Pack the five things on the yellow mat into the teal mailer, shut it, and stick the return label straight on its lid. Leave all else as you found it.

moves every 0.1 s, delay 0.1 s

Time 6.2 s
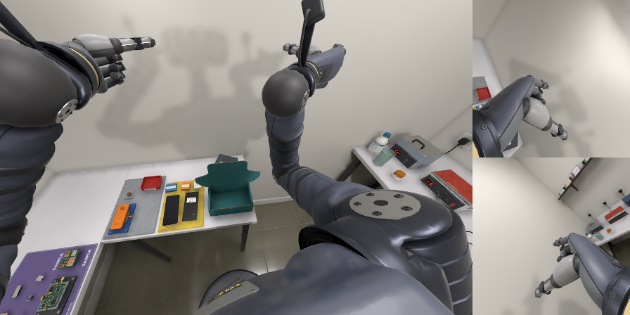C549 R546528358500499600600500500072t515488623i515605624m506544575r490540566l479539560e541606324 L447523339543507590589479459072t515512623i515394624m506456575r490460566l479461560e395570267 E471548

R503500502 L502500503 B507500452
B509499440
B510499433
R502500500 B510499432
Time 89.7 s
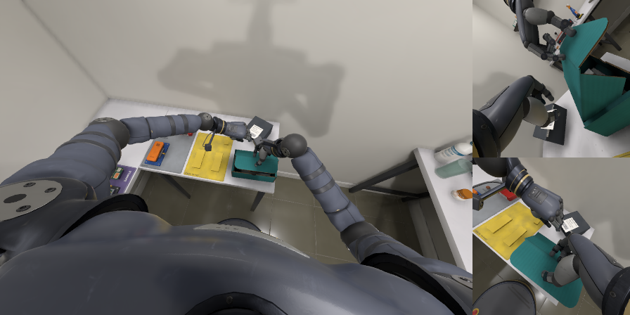C563 R521648322467592477493522597022t515521624i515573625m506543574r490540566l478539559e585622247 L513661354540590519409535523011t515472624i515434625m507457574r490460566l479461560e412590312 E512562

L528519492495502505500
L518513493498501503500
L509508495
L504503497499500500500
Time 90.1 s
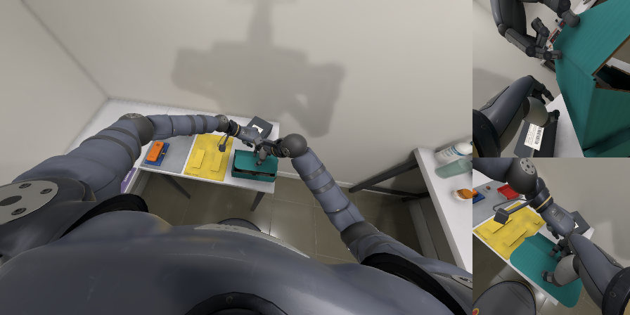C563 R521648322467592477493522597022t515521624i515573625m506543574r490540566l478539559e585622248 L524669350533594511408530523011t515472624i515434625m507457574r490460566l479461560e428591317 E512562

hold
Ri500499501
L500500500
hold
L500501499t500505500i500495500
L501508497500499500500t500507500i500494500
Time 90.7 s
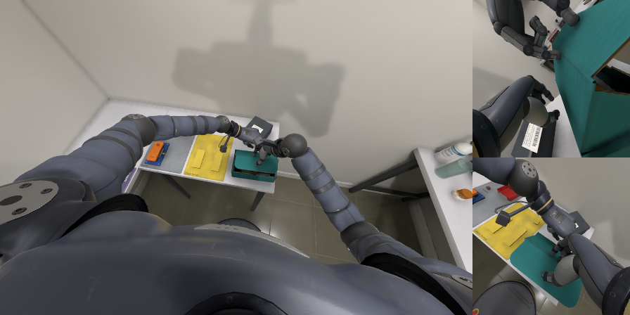C563 R521648322467592477493522597022t515521624i515573626m506543574r490540566l478539559e585622247 L524669350534594510408531523011t515472624i515434625m507457574r490460566l479461560e429592317 E512562

R500501499501500500500i500499499 L502516496500497500500
R500501496506500501500 L503517495i500497500
R499502493511499501500 L502514495
R499503491515498501500 L502507497
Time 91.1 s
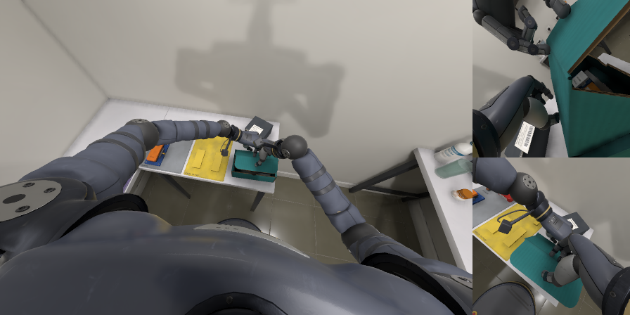C563 R521649322467592481493518598021t515522624i515572625m506543574r490540566l478539559e586622245 L525675348533594511407531520021t515478624i515428625m507457574r490460566l479461560e431596315 E512562

R499504491518498501500
R498505493518499499500 L500500500
R498506494517500496500t500499500
R498507496517501494500
